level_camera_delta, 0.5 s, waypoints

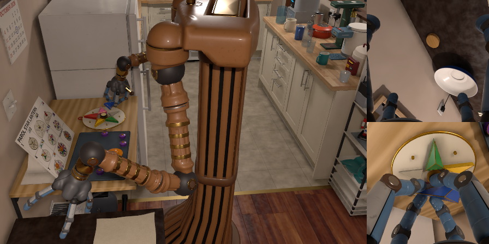R -417 1058 1849, -31 94 11, -95 -29 -14, 21, tips 0 -17 176, 24 -6 178, -5 23 178, -16 1 176. L -445 945 883, -53 85 -4, 76 50 41, 195, tips 0 110 179, 110 0 179, 0 -110 179, -110 0 179. Base. Camera 1192, 0 55 84, 100 0 0

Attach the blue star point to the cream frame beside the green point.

R486567578483526467485t499507496i492504496m505495498r507493496 L500500500501500499500r500500500 B500500500
